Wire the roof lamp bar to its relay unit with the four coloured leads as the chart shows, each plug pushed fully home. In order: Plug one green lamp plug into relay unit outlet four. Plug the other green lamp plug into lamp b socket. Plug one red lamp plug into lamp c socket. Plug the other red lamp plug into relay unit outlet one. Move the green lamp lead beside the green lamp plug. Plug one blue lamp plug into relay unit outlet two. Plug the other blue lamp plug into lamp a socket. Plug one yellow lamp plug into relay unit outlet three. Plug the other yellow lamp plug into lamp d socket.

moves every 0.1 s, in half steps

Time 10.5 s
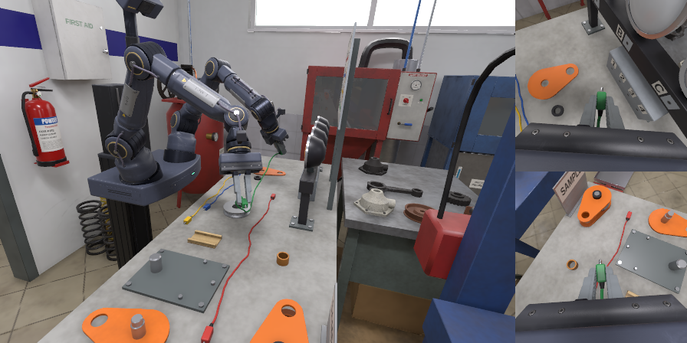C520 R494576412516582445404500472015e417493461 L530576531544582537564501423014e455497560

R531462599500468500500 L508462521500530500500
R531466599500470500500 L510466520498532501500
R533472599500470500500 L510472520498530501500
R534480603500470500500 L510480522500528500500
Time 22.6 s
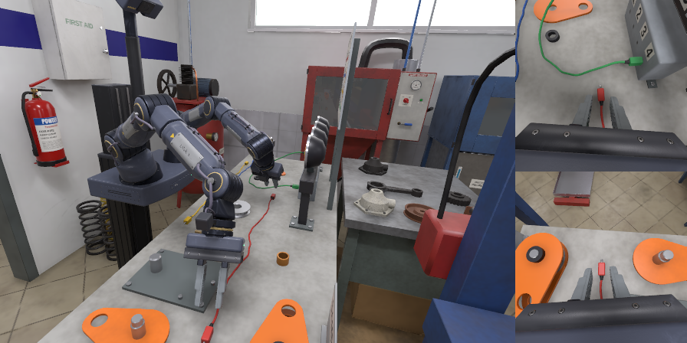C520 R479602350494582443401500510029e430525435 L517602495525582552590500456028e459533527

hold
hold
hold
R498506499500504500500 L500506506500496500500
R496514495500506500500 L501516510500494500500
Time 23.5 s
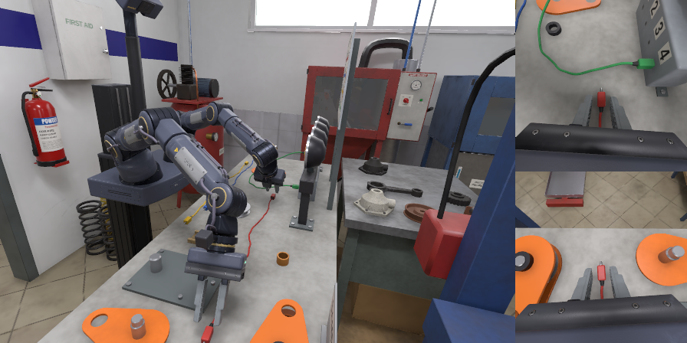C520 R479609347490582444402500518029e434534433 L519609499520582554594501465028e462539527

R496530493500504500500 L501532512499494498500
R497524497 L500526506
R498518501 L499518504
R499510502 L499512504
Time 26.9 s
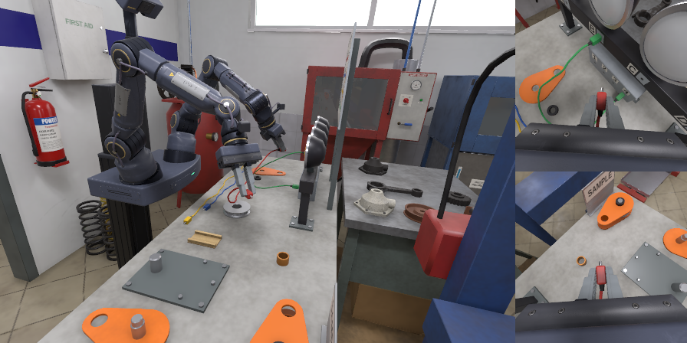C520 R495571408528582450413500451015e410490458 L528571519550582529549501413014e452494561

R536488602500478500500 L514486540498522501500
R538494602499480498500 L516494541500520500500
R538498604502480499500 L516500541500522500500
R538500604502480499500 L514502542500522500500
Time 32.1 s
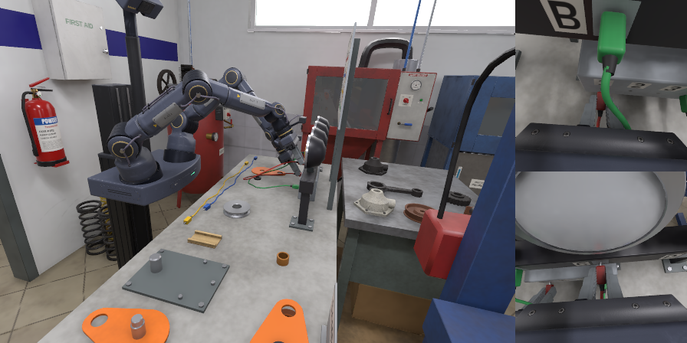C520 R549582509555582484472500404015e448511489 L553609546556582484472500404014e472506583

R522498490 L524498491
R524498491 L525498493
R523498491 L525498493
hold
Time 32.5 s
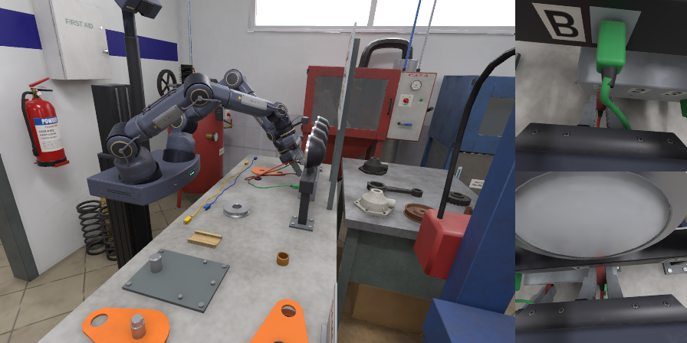C520 R550582508554583484472500404015e449514489 L555609545555582485472501404014e474508584

L519498493498500501500
hold
hold
R512498492e502504491 L513498494
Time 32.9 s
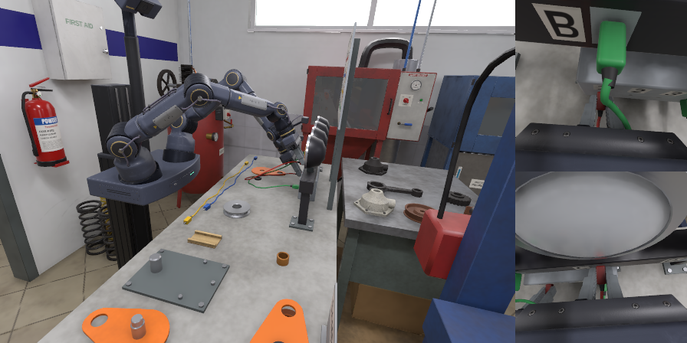C520 R550582508554583484472500404015e449514489 L555609545555582484472501404014e474508584

R505498494e497496490 L505498496
R499498496 L498498499
R493498498 L493498498
R491498498 L491498498
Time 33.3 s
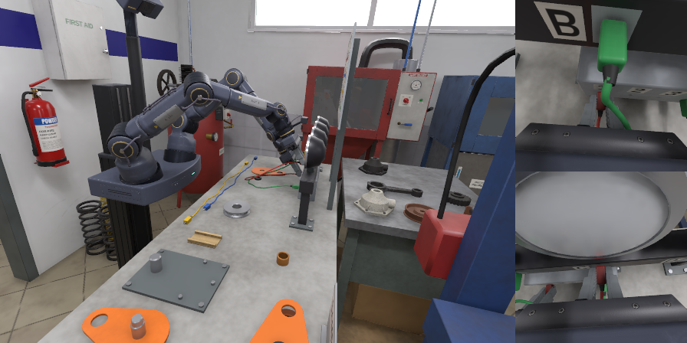C520 R550582508555582484472500404015e448512488 L555609545556581484472500404014e473507583

hold
hold
hold
hold
R493498498501500502514 L493498498501500504514
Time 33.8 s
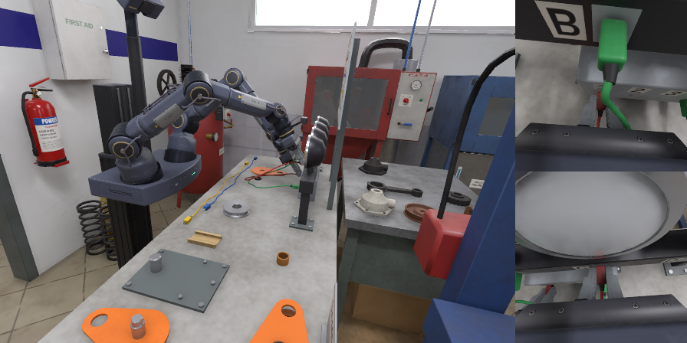C520 R550582508556582484472500404015e448512488 L555609545556581484472500404014e472506582

R495498497 L495498497
hold
hold
hold
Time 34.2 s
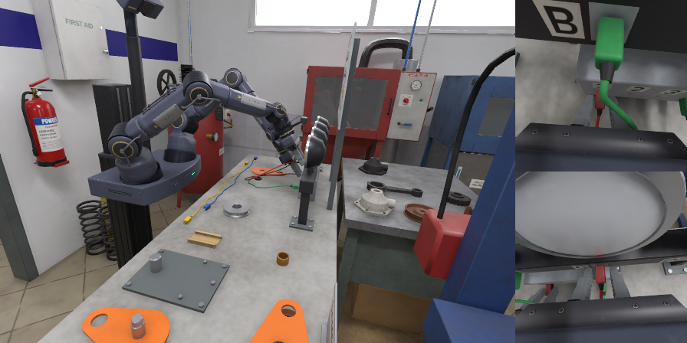C520 R550582508555582484472500404029e448512487 L555609545556581484472500404026e472507582

hold
hold
hold
hold
R490492501 L492492502
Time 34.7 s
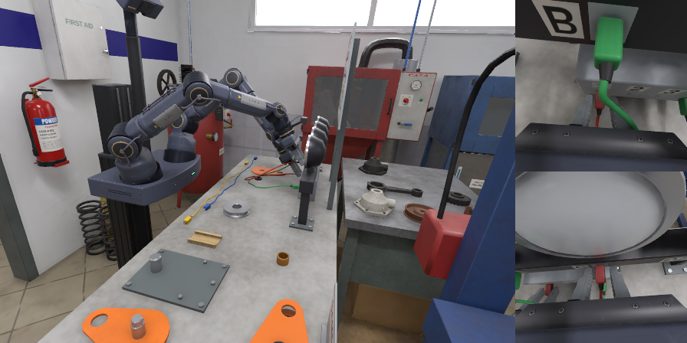C520 R550582508555582484472500404029e448512487 L554609545555582484472500404028e473507583

R482484503 L485484504
R469474507499502498500 L474470510
R454468507500504500493 L463462515500498500500
R433474505500508500500 L455448523500492500500
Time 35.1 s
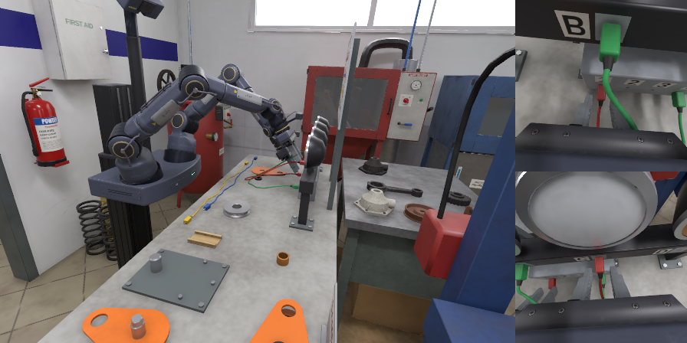C520 R544577509555582483471500404029e443506487 L550604547556582484472500404028e468501585

R417486501500514500500 L448440529500488500500
R405498496498520501500 L445436539500484500500e439452528
R400504493498526501500 L442434544501480502500
R407508487500528500500 L444442550501476502500
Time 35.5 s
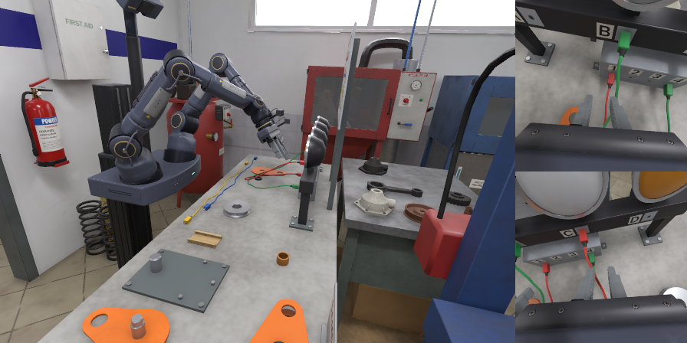C520 R524576509552582475457500410022e431495489 L538590556557582491484500401028e453490591

R413512479501530502500 L449454554500474500500
R425514470501534502500 L455474559502470499500
R436514466500536500500 L461494561502468501500
R439516463500538500500 L464504564501466502500
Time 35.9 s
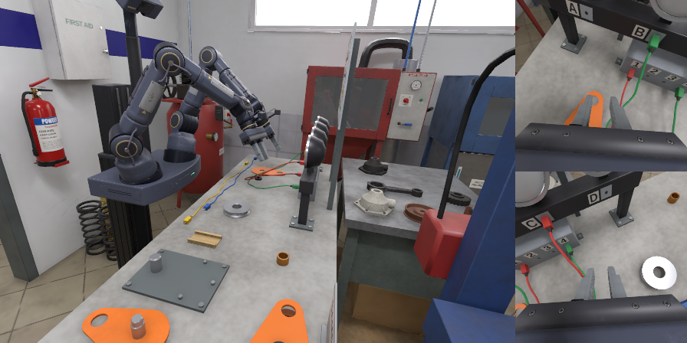C520 R508579504545582464436501423022e424490491 L529584568557582503506500400028e442484594

R438516464500538500500 L463508567500464500500
R436516464501538502500e491494498 L461508567500464500500
R436516464501538502500 L463508567500464500500
R438516464500536500500 L463510567502464499500
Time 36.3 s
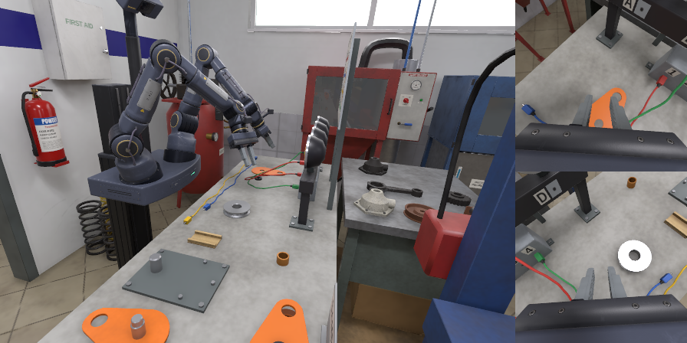C520 R494583496532582453417500444022e421488492 L521586583554582518532500405028e438482595

R438516464498536501500 L462510565502464499500
R436514464498538501500 L461508565500466500500
R439514468500536500500 L462508565500466500500
R436516466501536502500 L461510567500464500500
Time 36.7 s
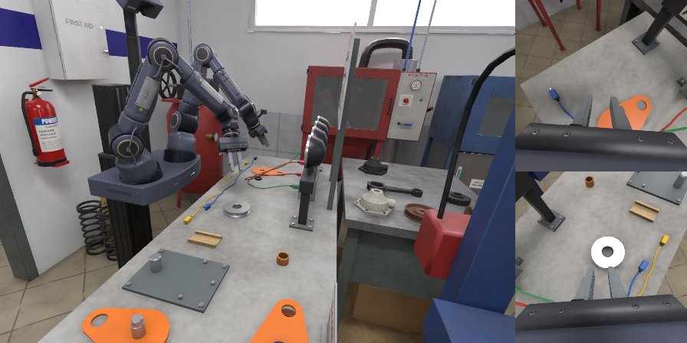C520 R482586489520582446406500466022e419487492 L514588596549582530553500415028e436482596

R436518466501538502500 L461510565500464500500
R441520469500538500500 L463512561502466499500
R444522472500538500500 L465518558502464501500
R449530475500536500500 L469526551501464502500
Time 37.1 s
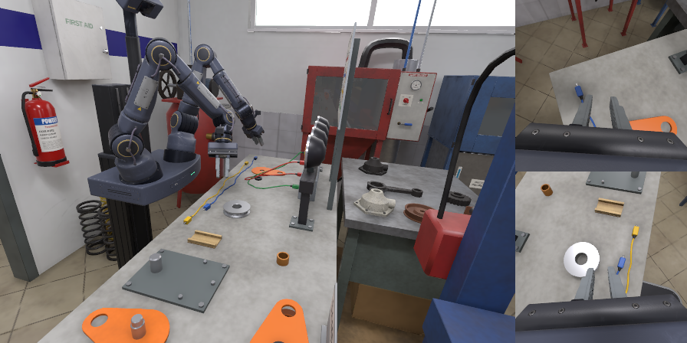C520 R468591482502582443400500497022e418486492 L506592612537582544576500435028e436482596

R457534479500536500500 L473532543500466500500
R461536480500536500500 L473536537500466500500
R466534485500532500500 L476536532500470500500
R472528489500524500500 L482528524500476500500
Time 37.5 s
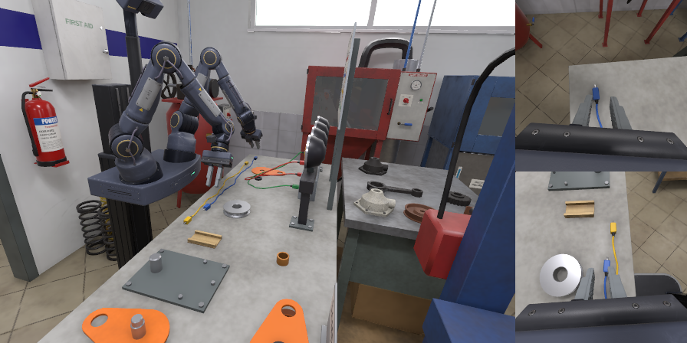C520 R459599478487582444403500524022e423489493 L501600621525582552590500457028e444485591

R481516493500516500500 L489516513500486500500
R490506495 L491506507500492500500
hold
hold
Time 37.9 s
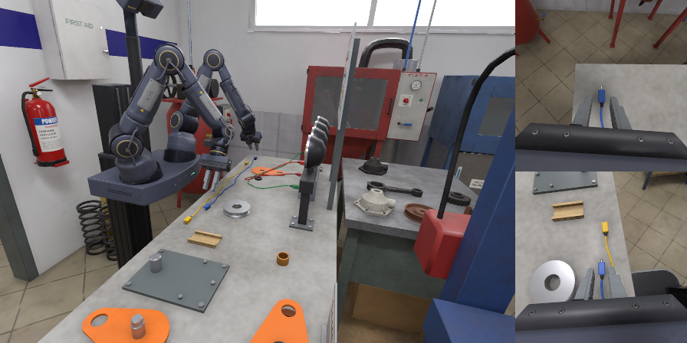C520 R457601477483582445405500531022e424490493 L499602623521582553593500463028e447486589

R498500501
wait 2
R497506497500502500500 L501506502500498500500
R495514491 L502516506500496500500
R494528485500504500500 L503528512500492500500
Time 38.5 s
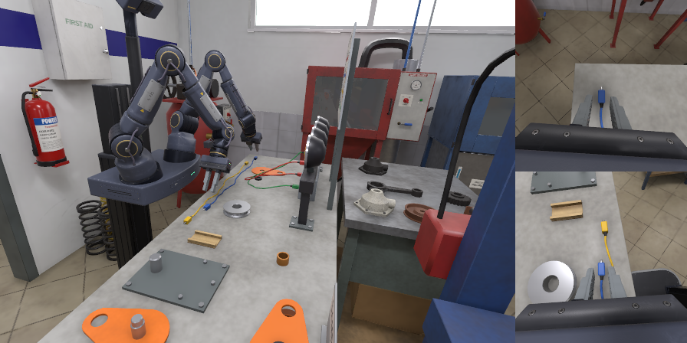C520 R457603476482582445405500531022e426491493 L500604623520582554594500465028e449488588

R493538481500506500500 L504536515500490500500
R493540483500506500500 L504540515500490500500
R494536487e526520495 L505536511499492498500e540530486
R493532491e524520495 L500532508e534526488
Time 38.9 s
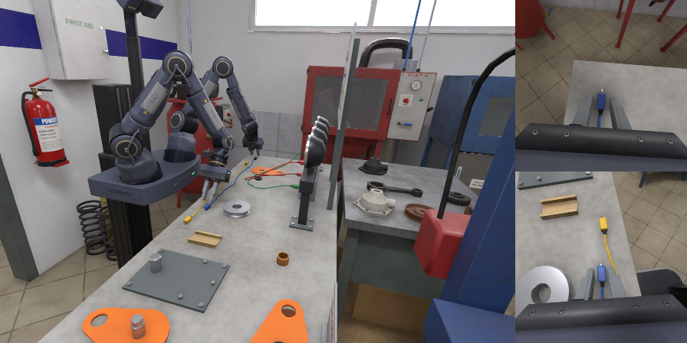C520 R456612473480582446406500535022e432495494 L501612627516582555596500472028e459494584

R494528493502502499500e520516503 L499526504500498500500e526522488
R497520497e514512506 L499518502e520516490
R499510498e509508504 L498510501e510510493
R499504498e504504501 L498504499e505504496
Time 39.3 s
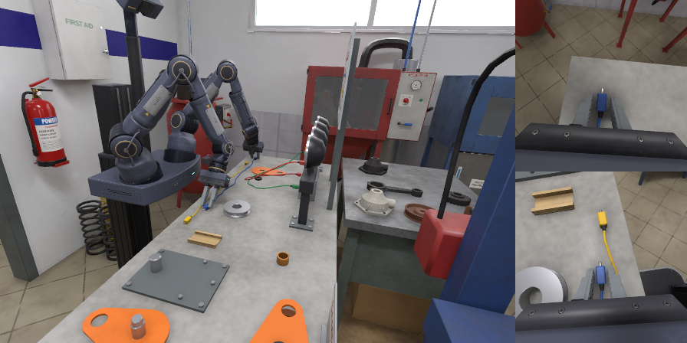C520 R456616472479582447407500536022e435498494 L501617627515582555596500472028e463497582

Re502502499 Le502502499
hold
R498498501500500500478 L498498501500500500471
hold
hold
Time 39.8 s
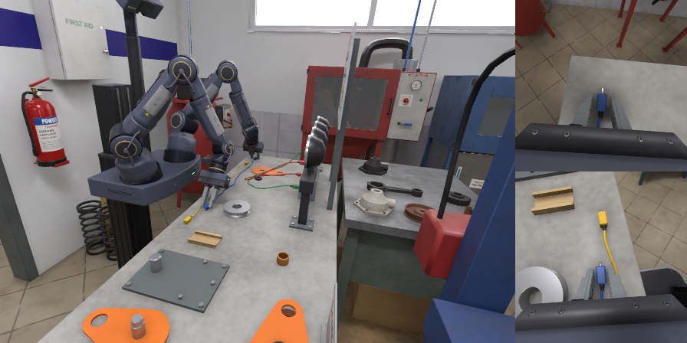C520 R456616472479582447407500536016e435498494 L501617627515582555596501472028e463497582

L498498499
hold
hold
hold
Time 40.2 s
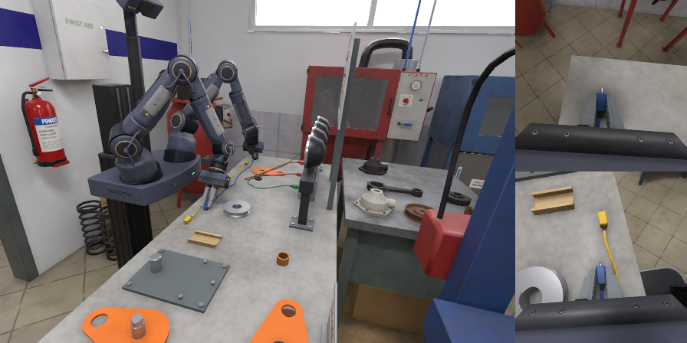C520 R456616472479582447407500536015e435498495 L501617627515582555596501472014e463497582

hold
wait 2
R498490501 L498488499
R499476502500498500500 L499476496500502500500
R503458503500494500500 L502458493500506500500
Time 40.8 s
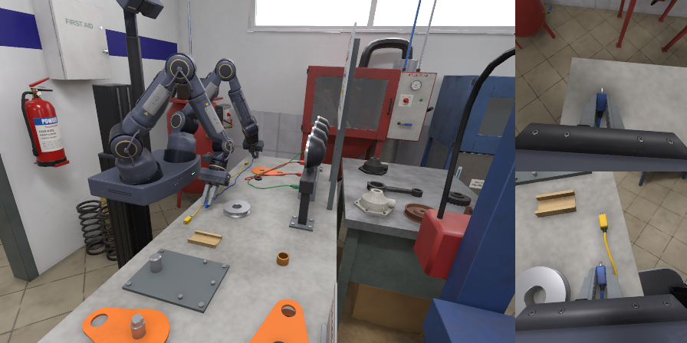C520 R456613472480582446406500534015e433496494 L502614627516582555596501471014e461496583

R509444504500490500500 L505440490501510498500
R516426506499486498500 L510422485501514498500
R524416510500480500500 L517414480500520500500
R534416515498472501500 L524414476501526502500
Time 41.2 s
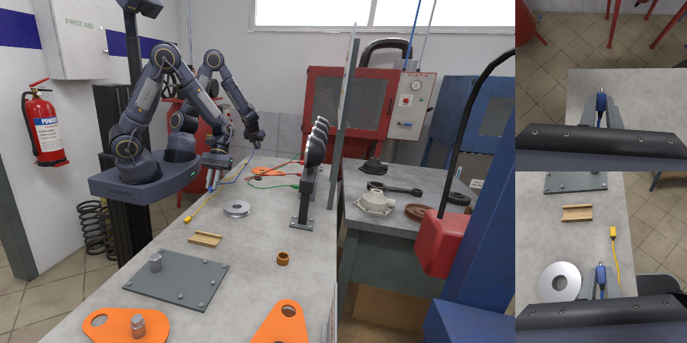C520 R461597474487582444402500522015e422489491 L505597623523582552591500459014e447486592

R543424521498468501500 L533420476500530500500
R554436528500466500500 L540432472500532500500
R558446535500466500500 L542446471502534499500
R562452541500464500500 L545452468502534499500
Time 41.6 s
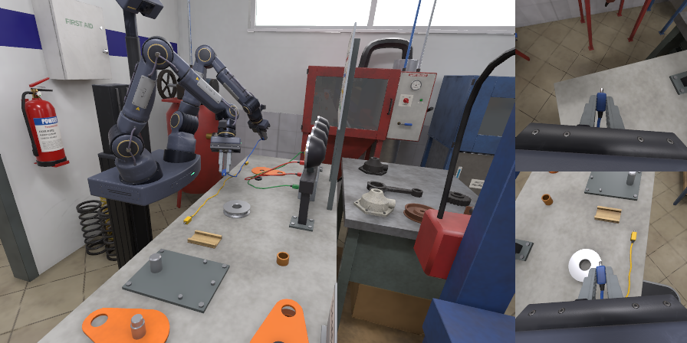C520 R473583481502582443400499496014e416485490 L514583617536582545578500438014e436483600

R562458541499462498500e502500499 L546456470500534500500
R565458544499460498500 L547456470500536500500
R563458544500464500500 L545458468499536498500
R566462548500464500500 L546460466499536498500
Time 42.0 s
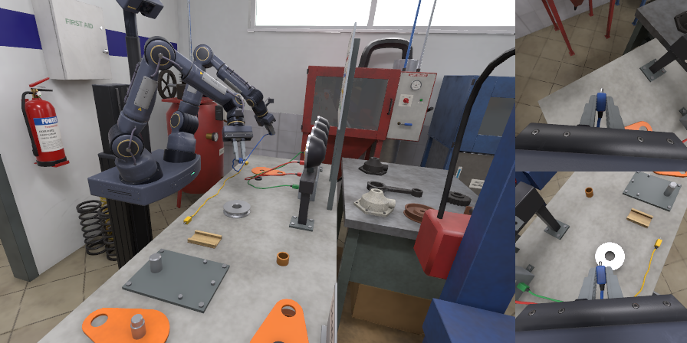C520 R486575490516582445404500471014e417486491 L523575611545582536561500421014e434482603

R566468548499462498500 L546466466500536500500
R567476552501462498500 L546476466500536500500
R568484555502462499500 L546484464500536500500
R569494557500462500500 L545492462500536500500
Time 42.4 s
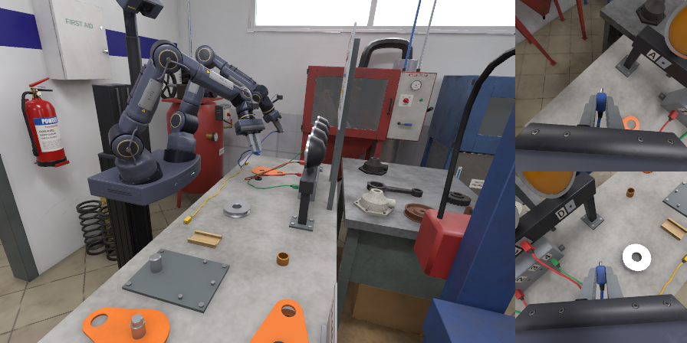C520 R503570503533582453419500442015e421488494 L535570602554582520535501406014e436483604

R570500561499462498500 L545500462500536500500
R570504563501464498500 L543504463499536498500
R568504564502464499500 L543504461499536498500
R570504563500462500500 L545502460500536500500
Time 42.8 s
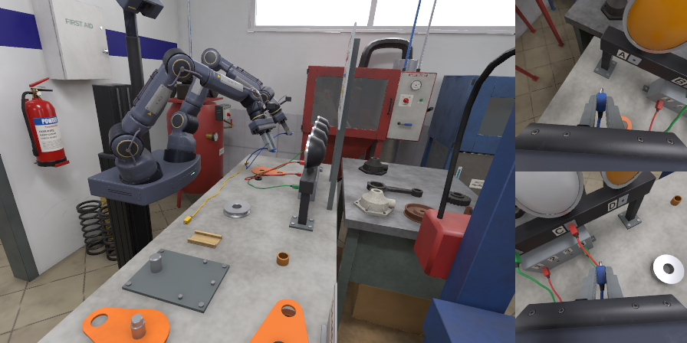C520 R519571517544582464438500421015e430494498 L546571594557582505508500400014e442486604

R568506562499462498500 L543504463500534500500
R565512558501464498500 L539506464499534498500
R557520554502468499500 L536506467499532498500
R548538544502472499500 L531508470500526500500
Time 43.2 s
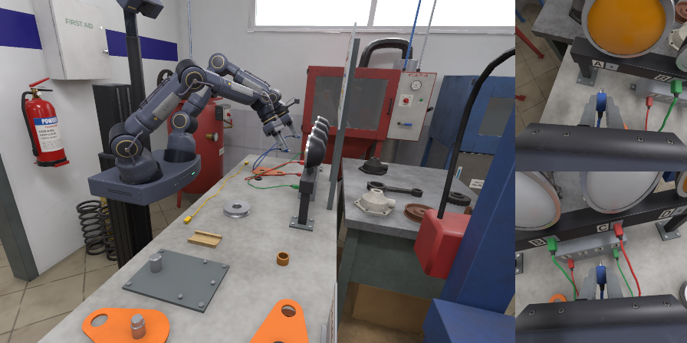C520 R534575530552582477460500408015e439502502 L555573586557582491483500401014e451491607

R536556531501478498500 L522512477500520500500
R521574517499486498500e533540505 L513514486500514500500
R511590509500490500500 L506518492500510500500
R506594507 L505520494500506500500
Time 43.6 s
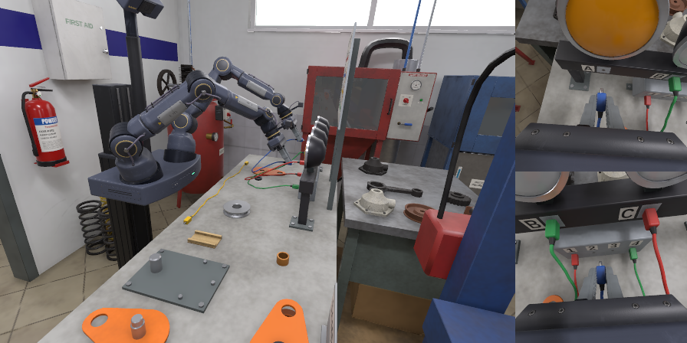C520 R539593533555582483470500405015e446511503 L558577584555582485474500404014e456495609

R506586507502496499500 L505520496500504500500
R506570507 L503516497
R508552506 L503514495
R507532509 L503510495
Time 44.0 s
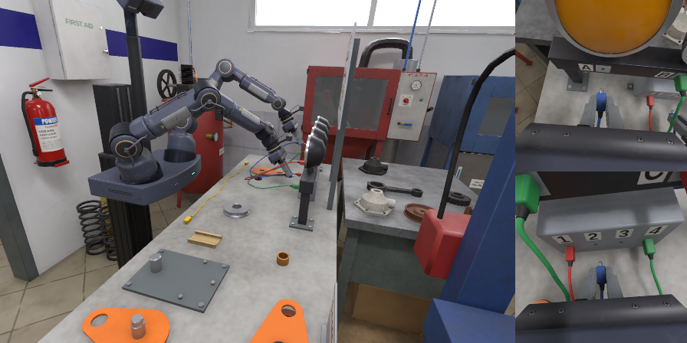C520 R541606535555582484471500404015e451519507 L559580583555582484472500404014e459497609

R504516507 L503506497
R501504504
hold
hold
R503498497 L503498497
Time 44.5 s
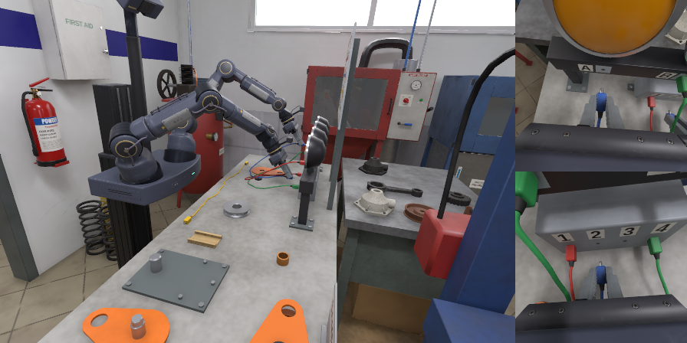C520 R542608536555582484471500404015e452521509 L560582583555582484472500404014e460497609

R511498495 L509498495
R517500493 L517498493
R521498494 L521496492
R521496494 L521496492
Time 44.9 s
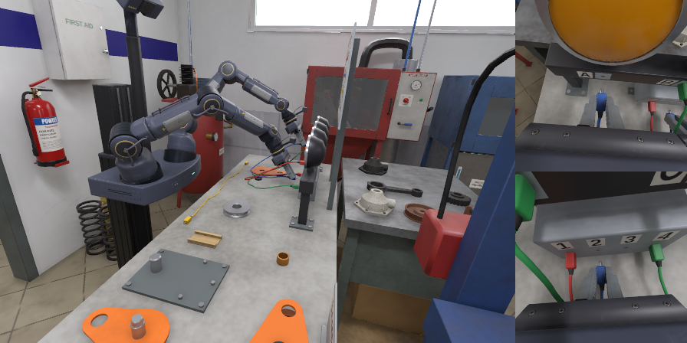C520 R546609535555582484471500404015e454525508 L564582582555582484472500404014e462499608

R519498493 L519496493
R517498493 L515498494
R515498494 L515498494
R515498494 L515496494
